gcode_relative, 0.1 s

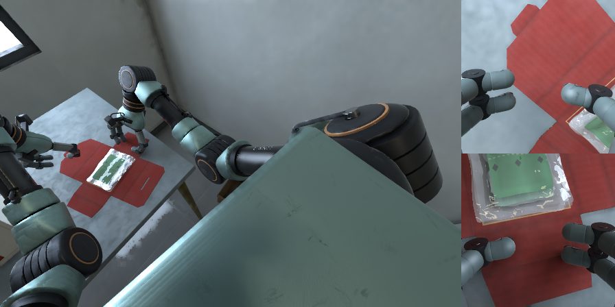R 586 -24 787, -4 57 -82, 96 25 13, 40, tips 0 -29 129, 12 28 131, -12 28 130. L 640 137 829, 17 -8 -98, -42 -91 0, 39, tips 0 29 130, 12 -28 130, -12 -27 130. Base. Camera 100 -45 1336, 37 -34 -86, -68 -74 0

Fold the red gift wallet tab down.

T1 G91 G1 X0.0 Y0.0 Z0.0 A0.0 B0.0 C0.0 S40.9
T2 G91 G1 X5.4 Y4.5 Z-8.5 A-0.1 B2.3 C-0.2 S39.6
